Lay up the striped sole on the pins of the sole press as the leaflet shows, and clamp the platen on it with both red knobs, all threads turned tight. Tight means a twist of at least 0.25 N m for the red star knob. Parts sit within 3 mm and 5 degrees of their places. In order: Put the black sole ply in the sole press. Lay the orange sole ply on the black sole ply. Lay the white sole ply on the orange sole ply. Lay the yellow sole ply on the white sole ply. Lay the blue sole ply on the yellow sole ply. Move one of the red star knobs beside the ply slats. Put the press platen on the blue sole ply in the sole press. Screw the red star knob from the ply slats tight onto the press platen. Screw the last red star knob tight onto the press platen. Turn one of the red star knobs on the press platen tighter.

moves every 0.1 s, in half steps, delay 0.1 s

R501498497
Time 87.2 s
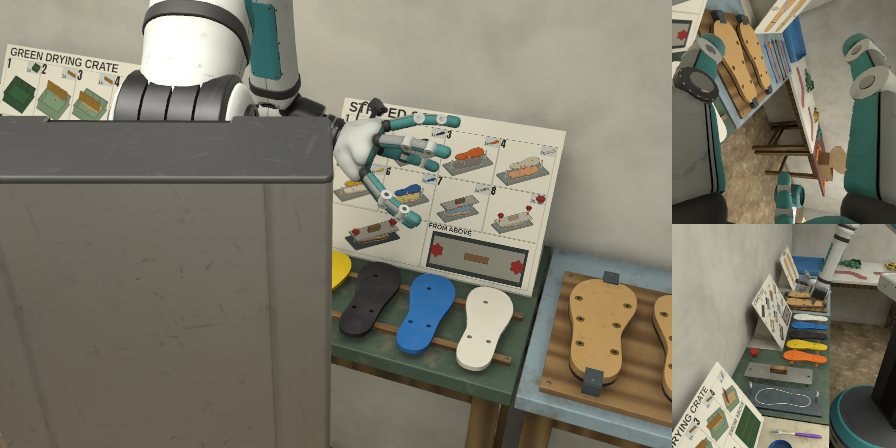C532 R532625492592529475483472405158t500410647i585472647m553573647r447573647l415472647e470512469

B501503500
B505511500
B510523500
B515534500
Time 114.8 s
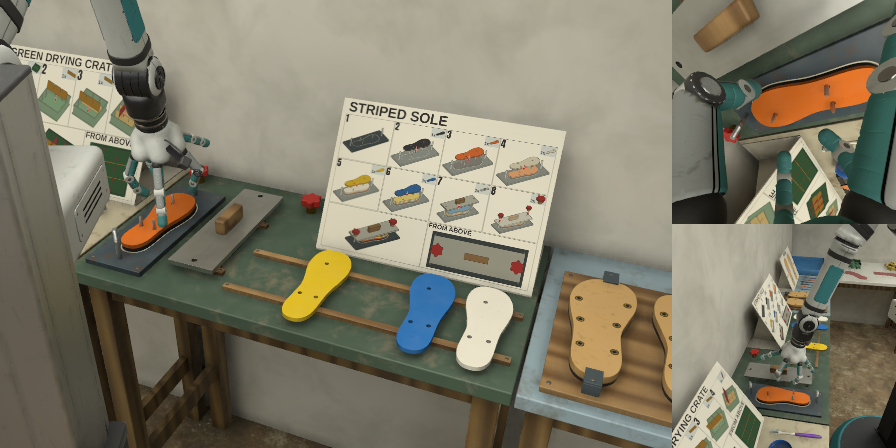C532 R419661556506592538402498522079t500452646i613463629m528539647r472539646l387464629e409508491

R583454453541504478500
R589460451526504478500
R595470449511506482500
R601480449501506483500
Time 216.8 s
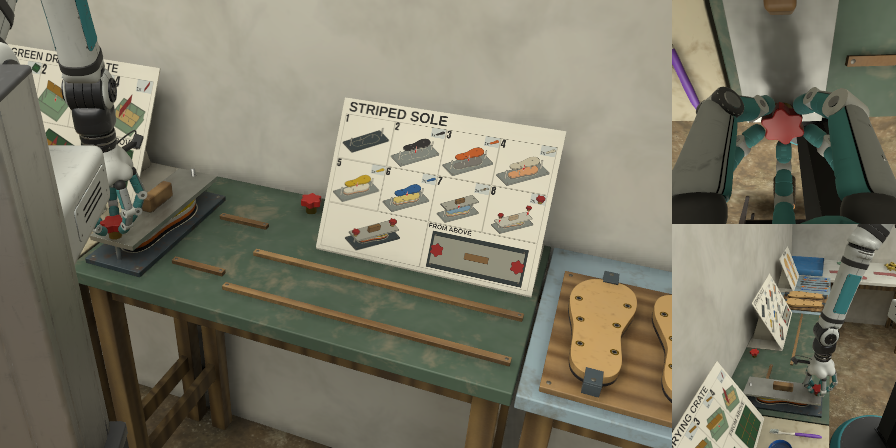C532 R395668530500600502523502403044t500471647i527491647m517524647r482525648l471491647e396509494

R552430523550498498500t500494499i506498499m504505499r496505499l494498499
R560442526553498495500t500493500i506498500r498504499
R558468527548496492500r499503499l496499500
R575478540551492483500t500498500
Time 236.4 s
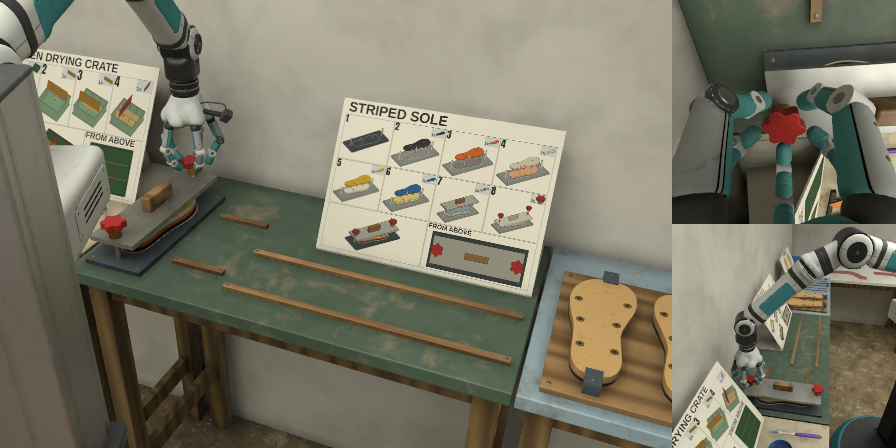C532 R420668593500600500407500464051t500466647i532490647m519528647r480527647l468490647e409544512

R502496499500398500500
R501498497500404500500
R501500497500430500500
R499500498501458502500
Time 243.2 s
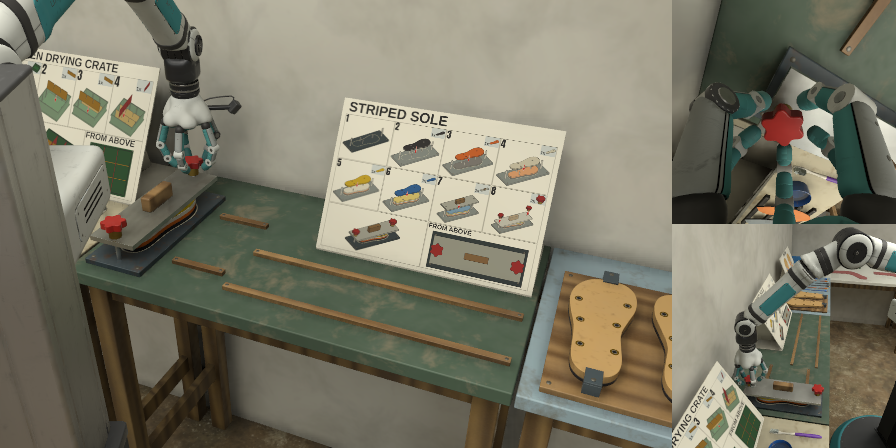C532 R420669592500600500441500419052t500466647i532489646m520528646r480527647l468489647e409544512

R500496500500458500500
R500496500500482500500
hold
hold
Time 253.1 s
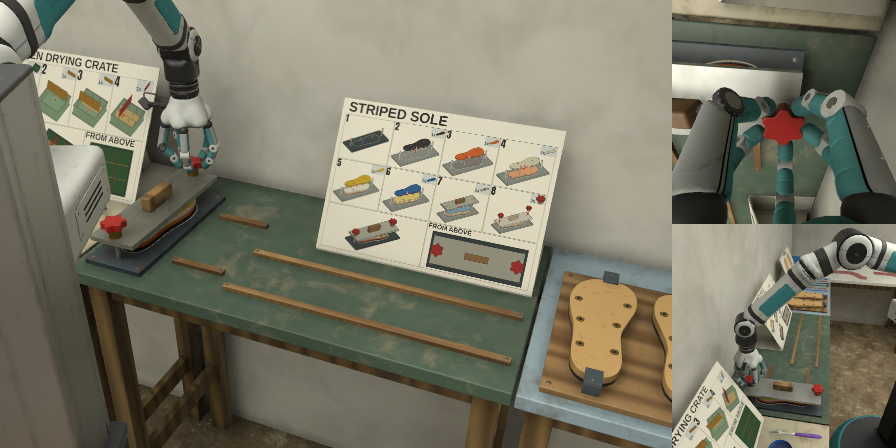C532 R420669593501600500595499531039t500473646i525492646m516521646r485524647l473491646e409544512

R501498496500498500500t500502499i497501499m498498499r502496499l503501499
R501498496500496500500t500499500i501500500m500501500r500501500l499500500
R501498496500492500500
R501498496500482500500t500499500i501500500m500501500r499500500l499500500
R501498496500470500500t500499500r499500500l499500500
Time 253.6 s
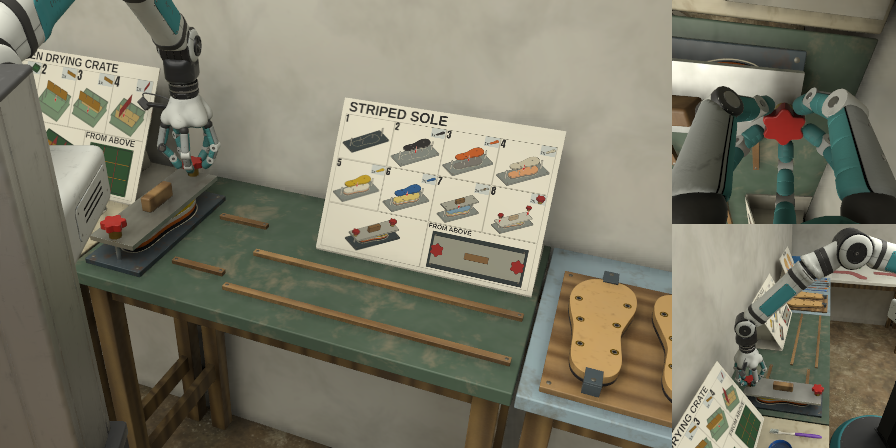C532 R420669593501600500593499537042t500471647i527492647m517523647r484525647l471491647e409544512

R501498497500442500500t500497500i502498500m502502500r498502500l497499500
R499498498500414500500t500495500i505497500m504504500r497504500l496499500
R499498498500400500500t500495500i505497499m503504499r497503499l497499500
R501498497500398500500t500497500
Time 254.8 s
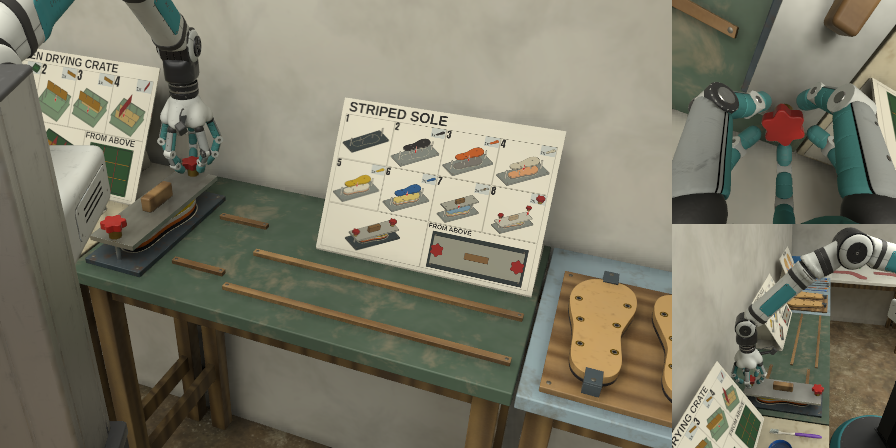C532 R420669593500600501422500562052t500466647i532489646m520527647r480528647l468490647e409544512

R501498497500398500500
R499498498500398500500
R501498497499398498500
R501498497499398498500
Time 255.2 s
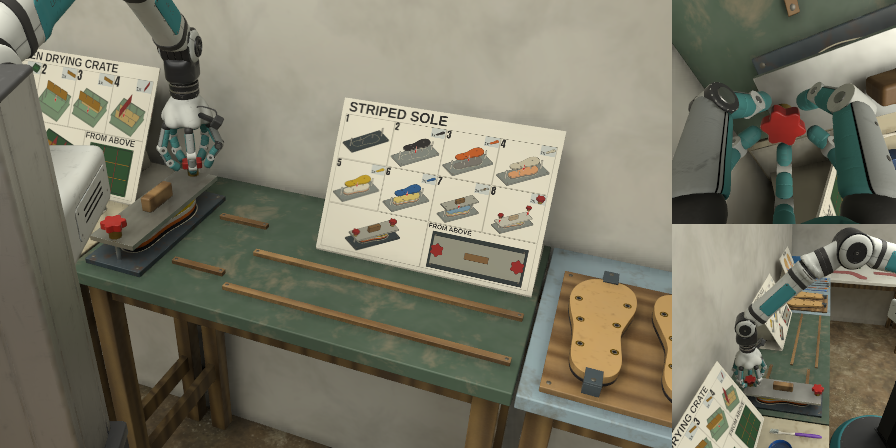C532 R420669593500600500400501491052t500466647i532489646m520527647r480528647l468490647e409544512

R499498498500398500500
R499498498500398500500
R501498497500398500500
R501498497500404500500
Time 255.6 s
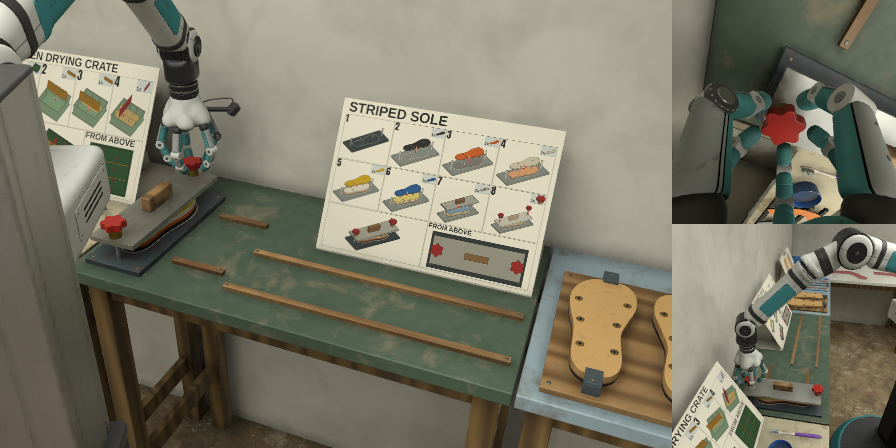C532 R420669593500600500435501424052t500466647i532489646m520527647r480528647l468490647e409544512

R502498499500428500500
R500496500500458500500
R500496500500482500500
hold
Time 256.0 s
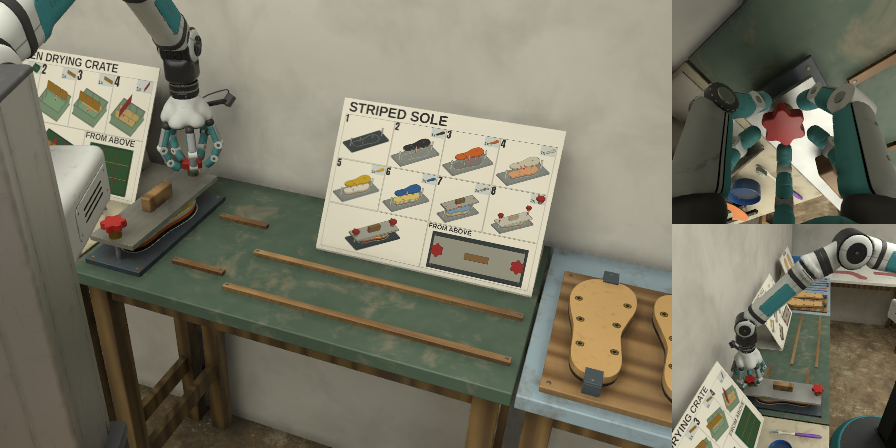C532 R420669593500600500466500406052t500466647i532489646m520527647r480528647l468490647e409544512

hold
Rt500502500i499501500m499498500r501498500l502500500
R501498497500502500500t500505500i496502500m497496500r503496500l505501500
R501498497500504500500t500505500m497496500r503496500
R501498497501508502500t500505500i495501500m497496500r503496500l505502500
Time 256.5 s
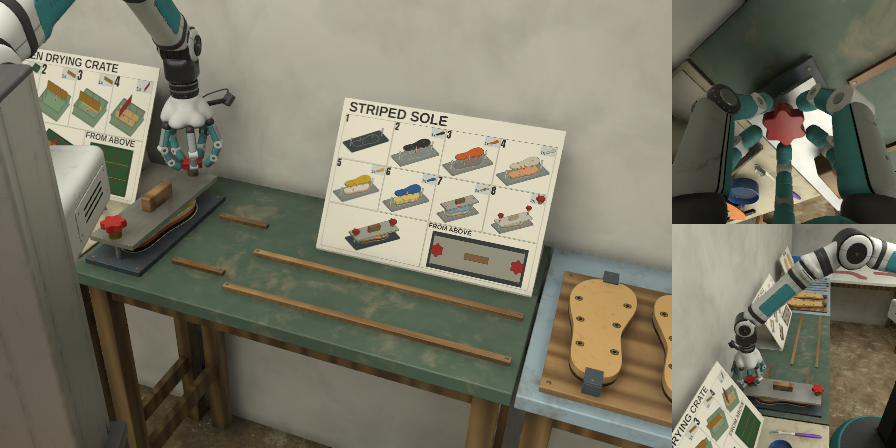C532 R420669593501600500465500406045t500470647i530490647m518525647r482525647l471490647e409544512

R501498497501516502500t500505500i495501500m498498500r503496500l505502500
R501498497500528500500t500505500i495501500m499500500r500499500l505502500
R499500498500558500500t500501499i499501499m498498499r501498499l502500499
R499500498500586500500t500504498i495502498m495493497r504493497l506502497
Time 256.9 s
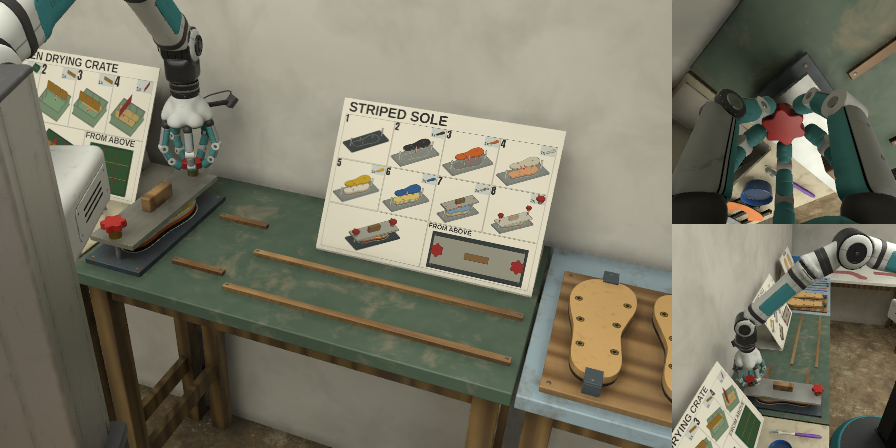C532 R420669593500600500443500418042t500473647i527491647m518524647r483524647l474492647e409544512

R501500497500600500500t500507496i490504495m491489494r507489495l510503495
R501498497500602500500t500510496i488505494m490488493r508488494l512504494
R501498497500602500500t500509496m490489494r508489494
R499498498500602500500i489504495
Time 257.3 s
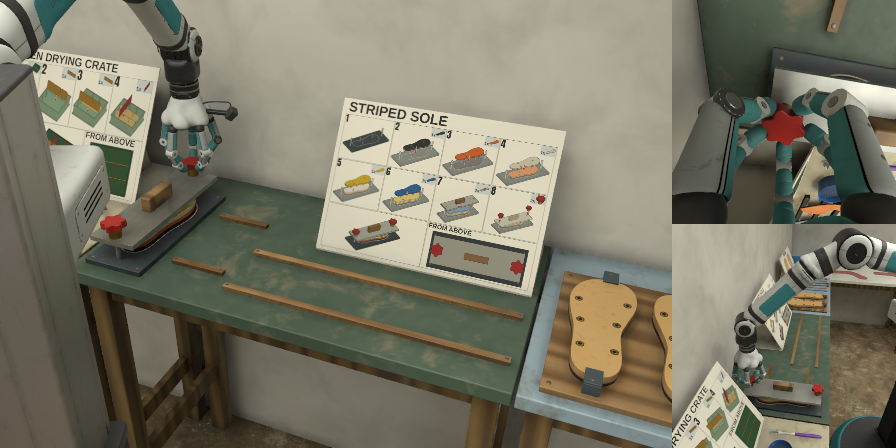C532 R420669593500600500402500479039t500474646i526491646m518523647r483523647l474492646e409544512

R499498498500602500500
R499498498500602500500
R501498497500602500500
R501498497500602500500
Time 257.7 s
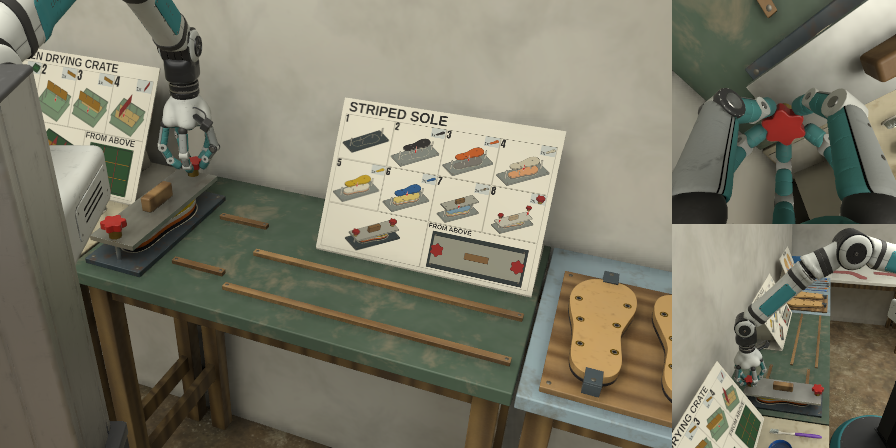C532 R420669593500600500414500552039t500474646i526491646m518523647r483523646l474492646e409545512

R501498497500604500500
R501498497500604500500
R501498497500602500500m490490494r509490494l512503495
R501498497500602500500
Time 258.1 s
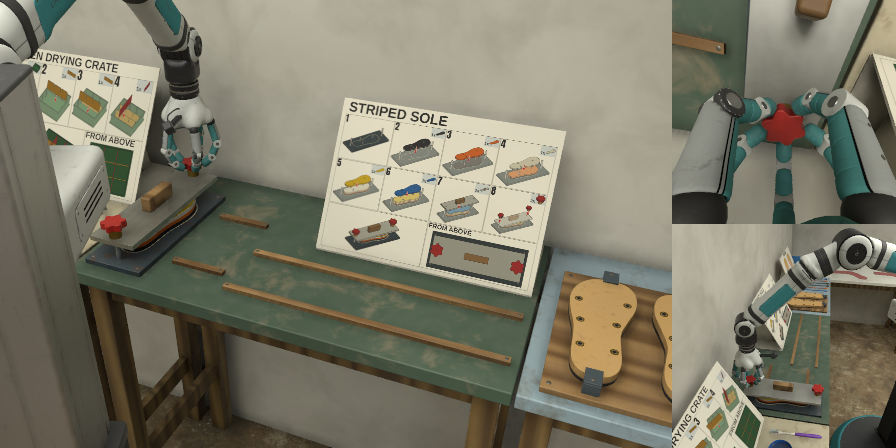C532 R420669593500600500474500597039t500474646i526491646m518523647r483523646l475492646e409545512

R501498497500602500500
R501498497500602500500
R501498497500602500500
R501498497500602500500
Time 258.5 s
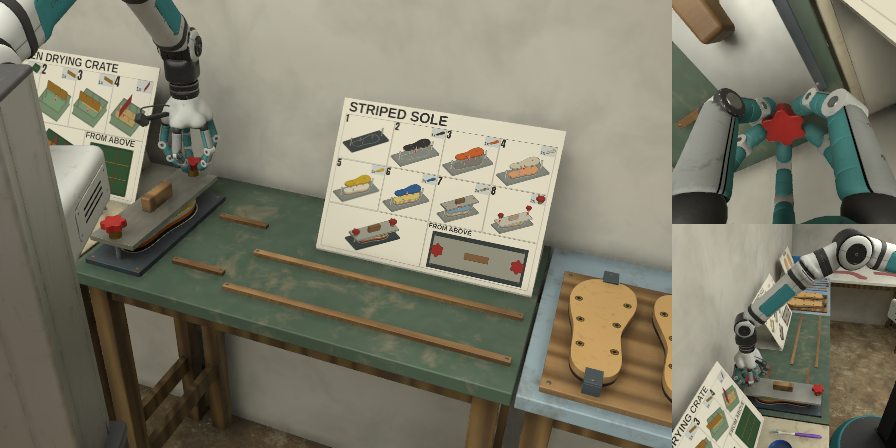C532 R420669593500600500548500588039t500474646i526491646m518523647r484523646l475492646e409545512

R501498497502602499500
R501498497502598499500
R501498497500572500500
R501498497500542500500
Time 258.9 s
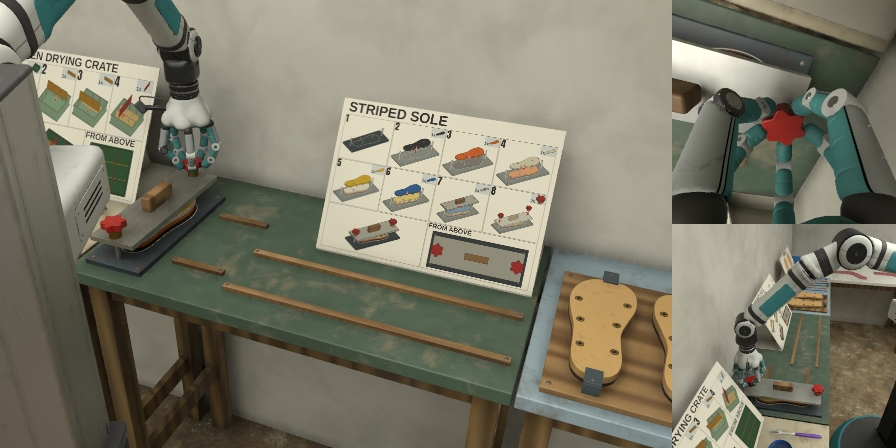C532 R420669593500600500592500539039t500474646i526491646m518523647r484523646l475492646e409545512

R501498497500518500500
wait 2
Rt500507497i492504496m492493496r507493496l509503496
Rt500502499i497501499m497498499r502498499l503501499
R501498497500496500500t500499500i500499500m501500500r500501500l499500500
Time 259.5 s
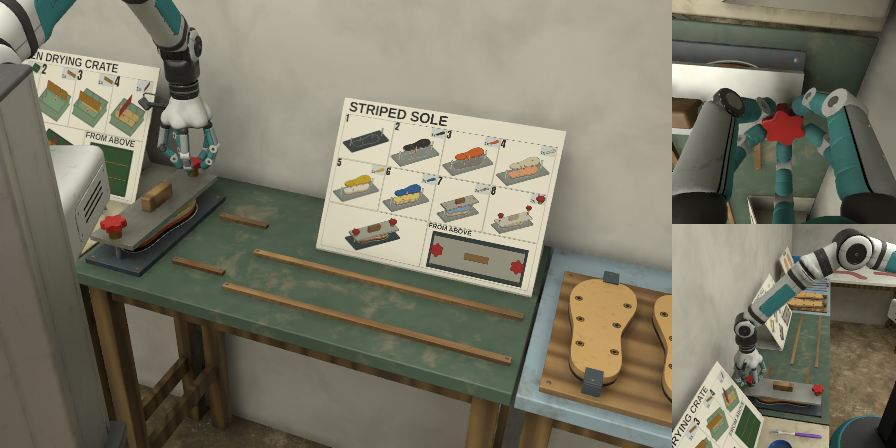C532 R420669593500600500595500532041t500473646i527491646m518523647r483523647l474492646e409545512

R501498497500492500500i501500500
R501498497500484500500t500499500m500501500r500501500l499500500
R501498497500472500500t500499500i501500500m500501500r500501500
R499498498500442500500t500497500i502499500m501502500r498502500l497499500
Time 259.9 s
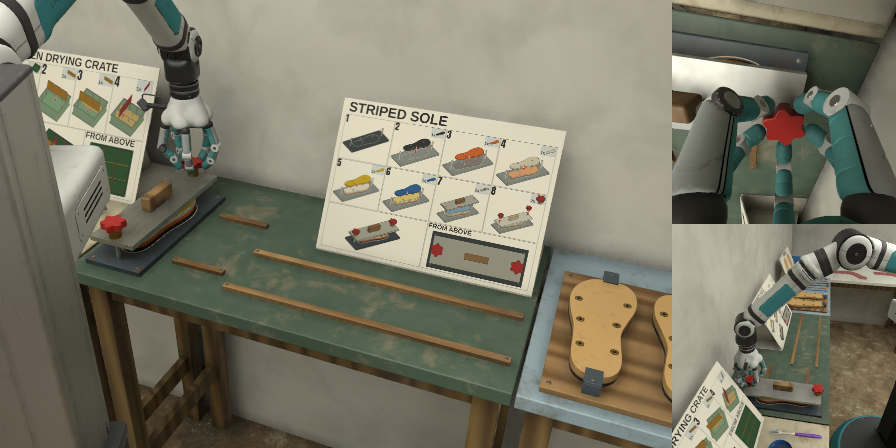C532 R420669593500600500590500543044t500471647i528491646m519524647r482524647l473491647e409545512

R500498500501414502500t500495500i505498500m502504500r497504500l494498500
R500498500501400502500i504499500m502503500l494498500
R501498497500398500500m501502500r499502500
R501498497500398500500l499500500
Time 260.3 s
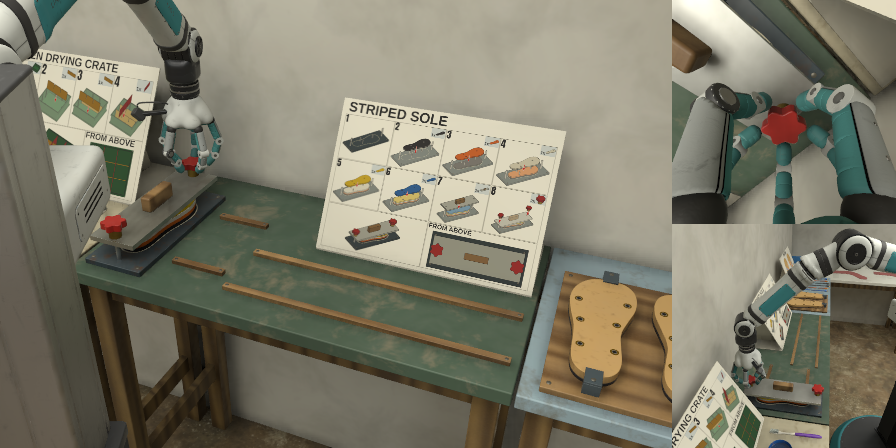C532 R420669593500600500542500591052t500467647i532490646m521528647r480528647l467489647e409545512

R501498497500398500500
R501498497500398500500m499500500
R499496498500398500500
R499496498500398500500
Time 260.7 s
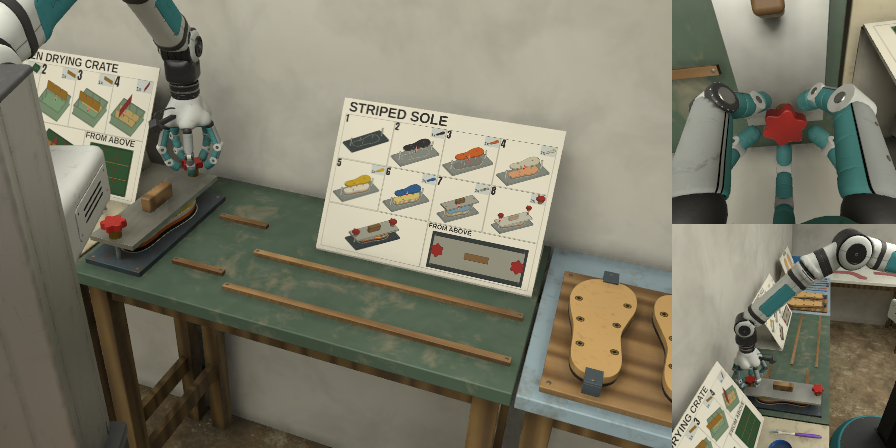C532 R420669593500600500467500595052t500467647i532490646m520528647r480528647l467489647e409545512

R501498497500398500500
R501500497500398500500
R501498497500400500500
R500498500501400502500
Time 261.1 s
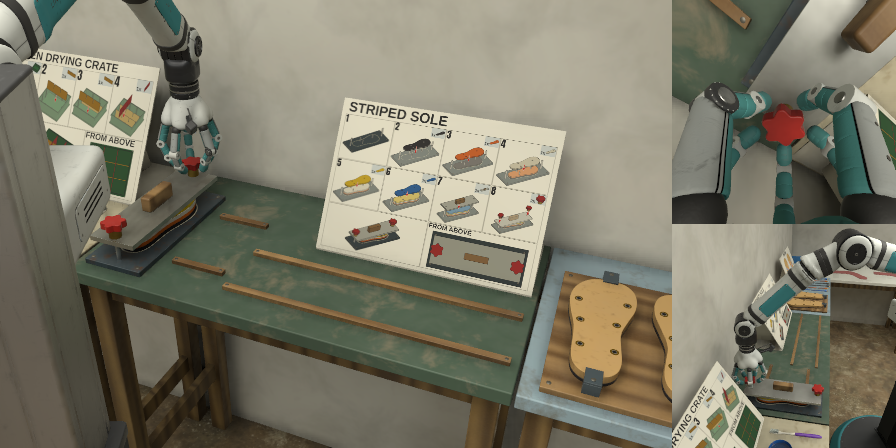C532 R420669593500600500407500538052t500467647i532490646m520528647r480528647l467489647e409545512

R500498500501398502500
R501498497500398500500
R501496497502398499500
R499498498502398499500
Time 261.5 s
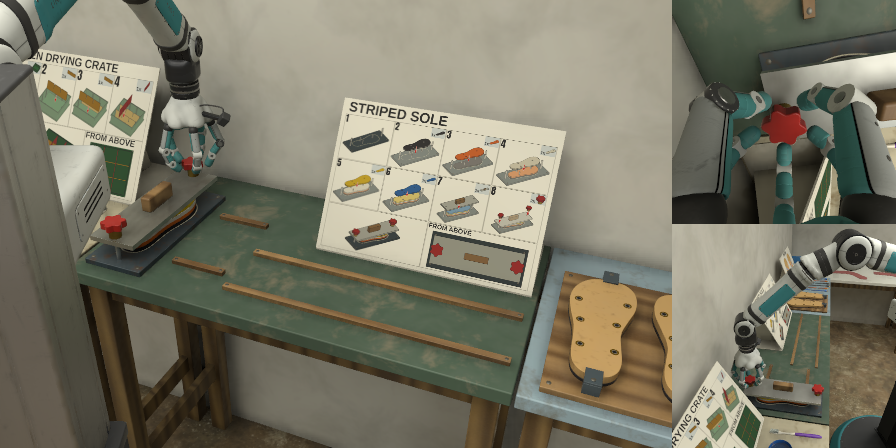C532 R420669593500600500404500472052t500467647i532490646m520528647r480528647l467489647e409545512

R501498497500398500500
R501498497500398500500
R501498497500404500500
R501498496500428500500
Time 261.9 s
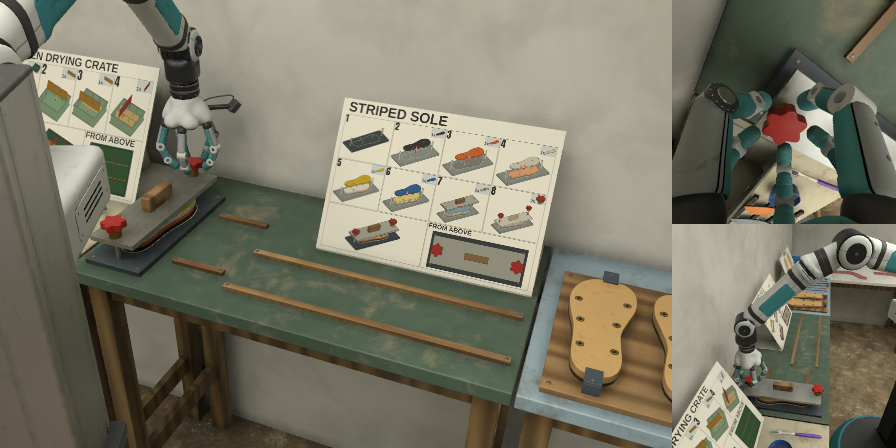C532 R420669593500600500448500415052t500467647i532490646m520528647r480528647l467489647e409545512

R501500496500458500500
R501498497501482502500
hold
R501498497500500500500
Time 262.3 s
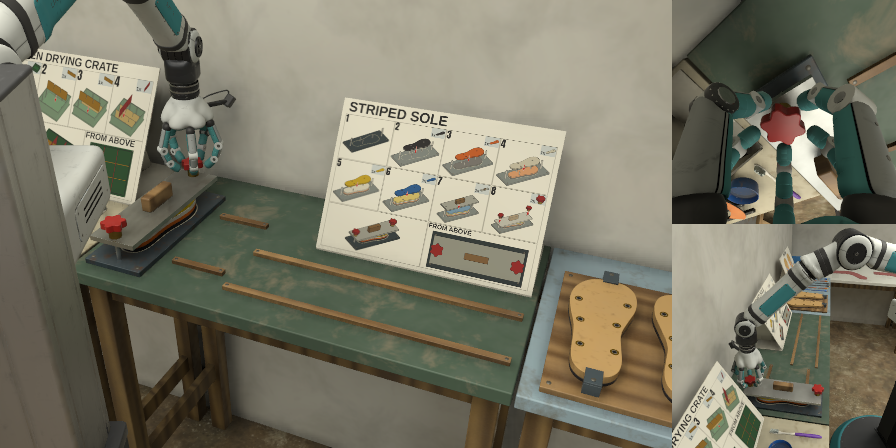C532 R420669593499600500466500406052t500467647i532490646m520528647r480528647l467489647e409545512

hold
Rt500502500i499500500m499498500r501498500l502501500
Rt500505500i496501500m497495500r503495500l505502500
R501498497500502500500t500505500
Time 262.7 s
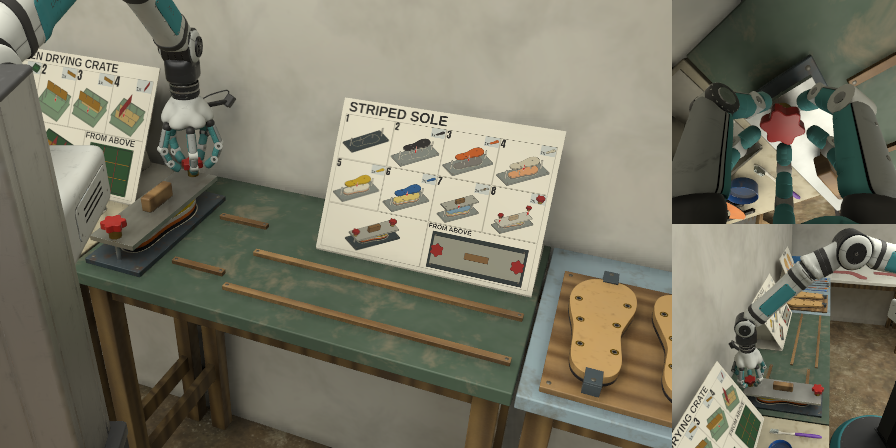C532 R420669593500600500466500406048t500469647i531490646m519526647r481526647l469490647e409545512

R501498497500506500500t500505500i496501500m496495500r503495500l505501500
R499498498500508500500t500501500i495502500m496495500r504495500l505501500
R499498498500516500500t500500499m499499499l505501500
R501498497500528500500t500503499i498501499m497497498r502498499l502501499
